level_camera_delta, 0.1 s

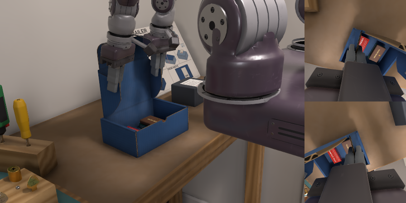R 1 266 998, -13 97 20, 83 0 56, 6. L -120 268 863, -21 97 11, 48 0 87, 6. Base. Camera 1300, -2 35 94, 100 5 0

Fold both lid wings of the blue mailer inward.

R500500500500499500501 L500500500500500500501
